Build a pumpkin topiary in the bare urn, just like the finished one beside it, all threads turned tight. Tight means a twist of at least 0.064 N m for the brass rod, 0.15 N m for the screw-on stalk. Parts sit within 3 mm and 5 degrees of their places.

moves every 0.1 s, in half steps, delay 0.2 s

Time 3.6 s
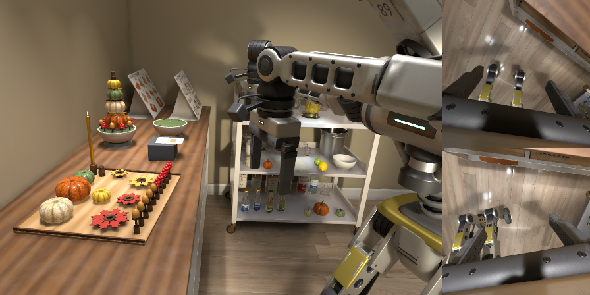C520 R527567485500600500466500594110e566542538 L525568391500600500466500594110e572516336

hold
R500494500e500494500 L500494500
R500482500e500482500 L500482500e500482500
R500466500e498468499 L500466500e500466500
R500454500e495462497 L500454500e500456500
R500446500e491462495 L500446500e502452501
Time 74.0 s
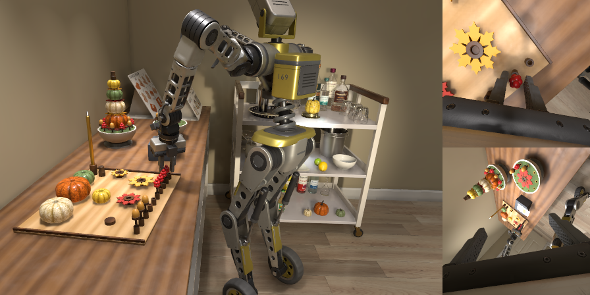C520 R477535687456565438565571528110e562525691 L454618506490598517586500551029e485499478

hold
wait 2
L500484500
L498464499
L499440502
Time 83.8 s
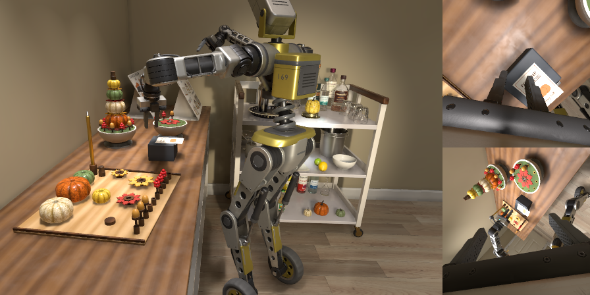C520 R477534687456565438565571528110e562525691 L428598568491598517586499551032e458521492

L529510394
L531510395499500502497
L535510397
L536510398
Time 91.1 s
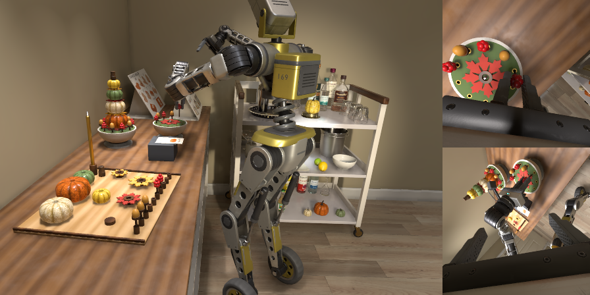C520 R477534687456565438565571528110e562525691 L446596658491598516586500550021e455556578

L499514497
L501528498501500498500
L500536500
L500538500
L500534500
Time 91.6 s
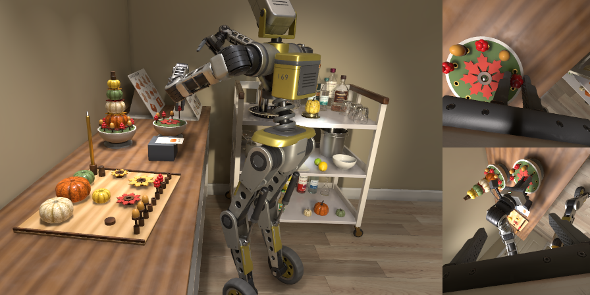C520 R477534687456565438565571528110e562525691 L446600657491598517586499550021e456559577

L500528500
L500516500
hold
L500500500
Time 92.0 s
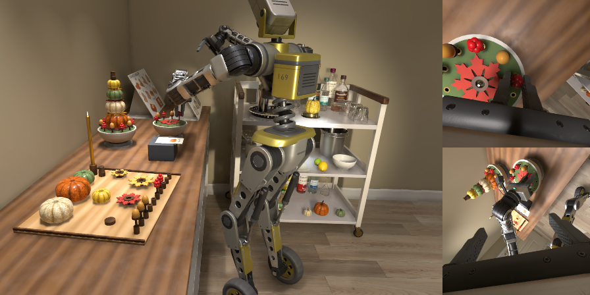C520 R477534687456565438565571528110e562525691 L446608657491598517586499550021e457561577

hold
L500500500500500500511
hold
hold
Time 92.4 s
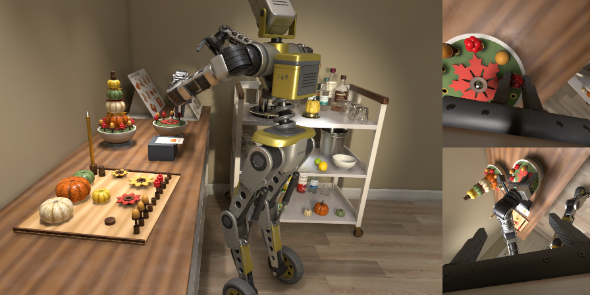C520 R477534687456565438565571528110e562525691 L446608657491598517586499550032e457561576

hold
hold
hold
hold
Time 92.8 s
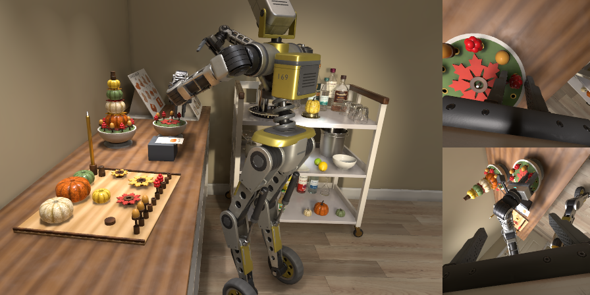C520 R477534687456565438565571528110e562525691 L446608657491598517586499550032e457561576

hold
hold
hold
hold
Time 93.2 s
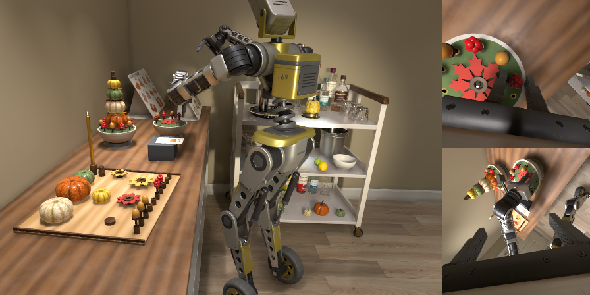C520 R477534687456565438565571528110e562525691 L446608657491598517586499550032e457561577

hold
hold
hold
hold
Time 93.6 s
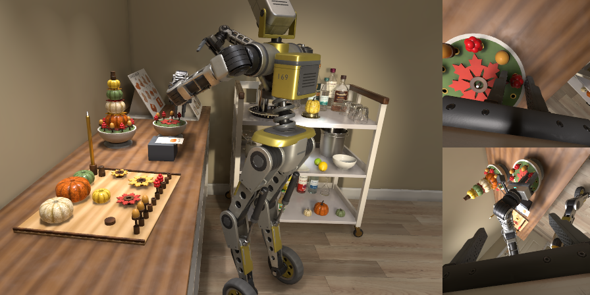C520 R477534687456565438565571528110e562525691 L446608657491598517586499550032e457561577

hold
hold
hold
hold
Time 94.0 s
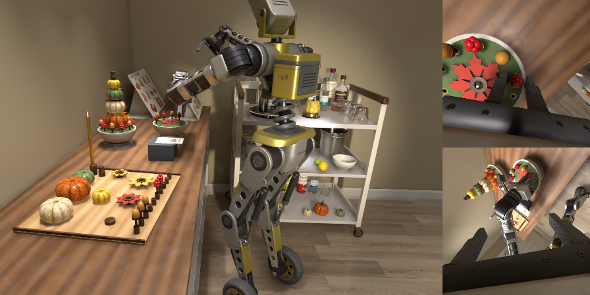C520 R477534687456565438565571528110e562525691 L446608657491598517586499550032e457561577

L500484500
L501466498
L498444492
L496434479e477476484
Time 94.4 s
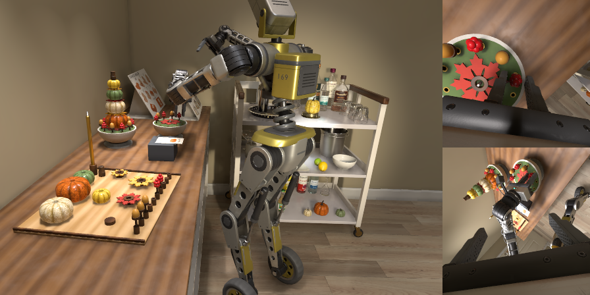C520 R477534687456565438565571528110e562525691 L446604657491598517586499550032e456560577

L493448445
L489472412
L486488397
L488492393500498500500
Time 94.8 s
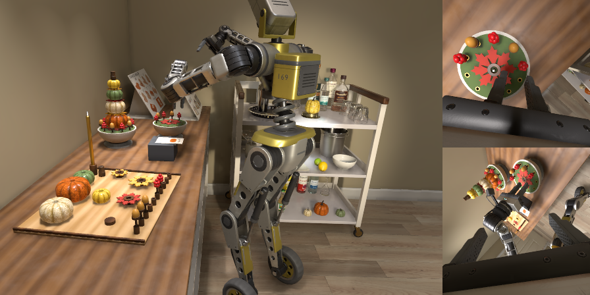C520 R477535687456565438565571528110e562525691 L444593646491598517586499550032e450558567

L488494393
L486496392
L486498392
L488498393
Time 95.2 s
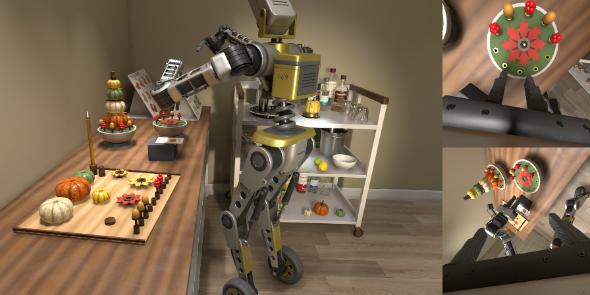C520 R477534687456565438565571528110e562525691 L441591623490598518586499551032e446559544

L487498395
L487500395
L488500393e518438386
L491500393e526416385
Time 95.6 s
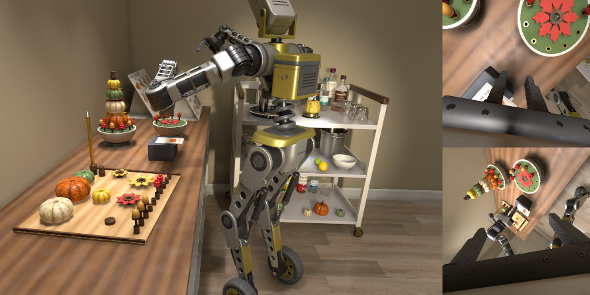C520 R477534687456565438565571528110e562525691 L439591599491598518586499551032e448552519

L493502394
L494502395498498499500
L494502395
L495502393
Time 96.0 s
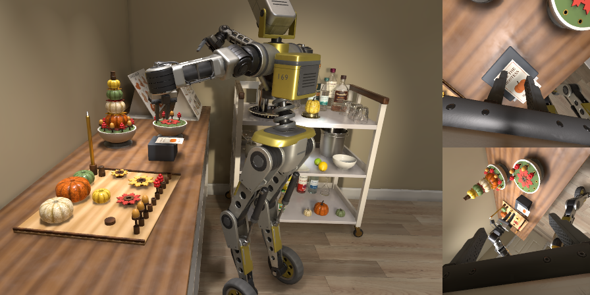C520 R477534687456565438565571528110e562525691 L437591576491598517586499551032e455530496

L497504394e561364471
L497504394
L500506393
L503508393
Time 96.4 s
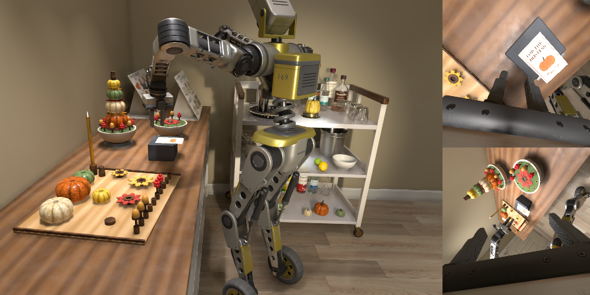C520 R477534687456565438565571528110e562525691 L436592553491598517586499552032e468500488

L503508395
L506510395
L509512394
L511514395
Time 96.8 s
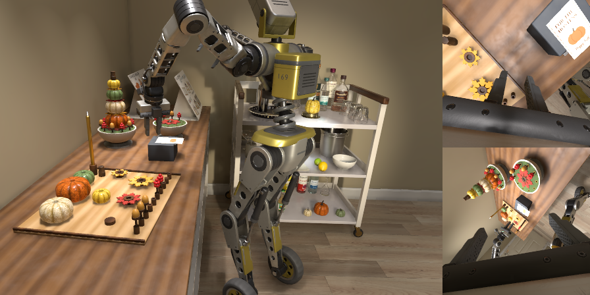C520 R477535687456565438565571528110e562525691 L437594529491598517585499552032e480489486

L512514396499498502500
L512516396
L515516395498500499500
L517516396
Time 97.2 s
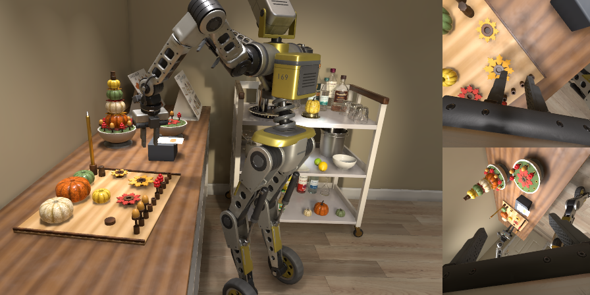C520 R477534687456565438565571528110e562525691 L440597506489598517585500553032e491490480

L517518396
L517518396
L516518398
L516518398
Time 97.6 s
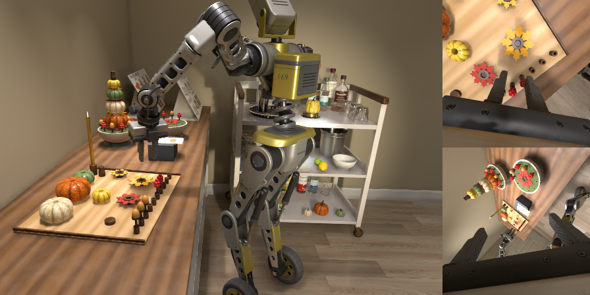C520 R477534687456565438565571528110e562525691 L443601483490598517585499553032e501497475

L516518398
L515520400497500501497
L514520413
L511518430
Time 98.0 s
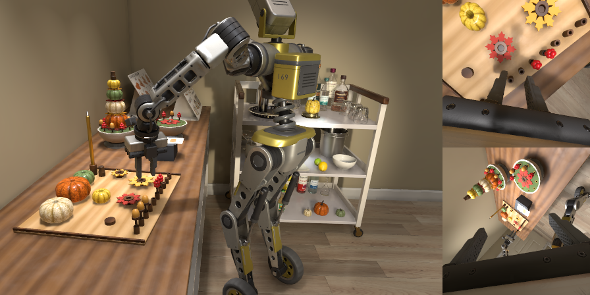C520 R477534687456565438565571528110e562525691 L447605460490598516585500553028e505507471

L506514450500498500500
L504512470
L501508487
hold
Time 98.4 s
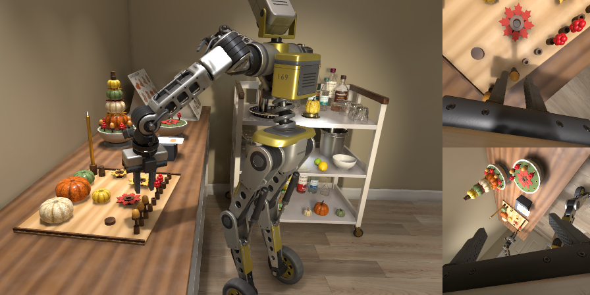C520 R477534687456565438565571528110e562525691 L448608449490598517584500554029e505514470

L500500500
hold
hold
L501510503
L500522504
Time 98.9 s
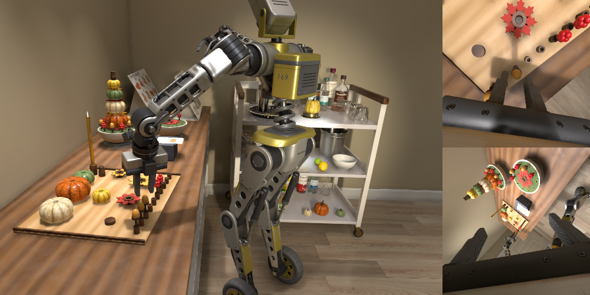C520 R477534687456565438565571528110e562525691 L448609448490598516584500554029e505514470

L500536504
L501542503
L502536501e484518500
L500524500e486510501
